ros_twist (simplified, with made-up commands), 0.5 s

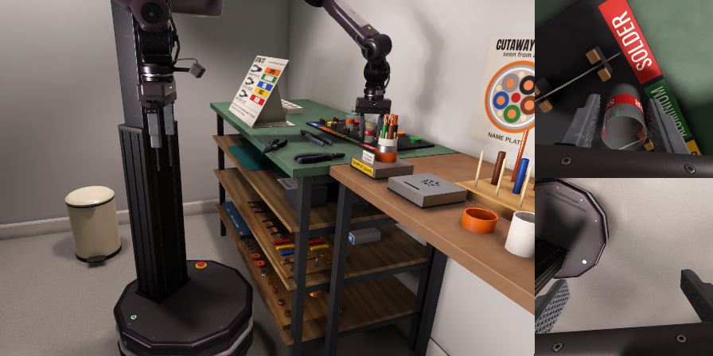R 232 -277 981, 1 0 -100, 50 -87 1, 110. L 536 384 890, 0 0 -100, -95 -31 0, 46. Base. Camera 834 -876 1187, -45 82 -35, 87 49 2

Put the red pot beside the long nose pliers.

right_twist: {linear: {x: 0.000, y: 0.000, z: 0.000}, angular: {x: 0.00, y: 0.00, z: 0.00}}
right_gripper: {position: 0.110}
left_twist: {linear: {x: -0.001, y: 0.000, z: -0.001}, angular: {x: 0.00, y: -0.01, z: 0.00}}
left_gripper: {position: 0.040}
cmd_vel: {linear: {x: 0.000, y: 0.000}, angular: {z: 0.000}}
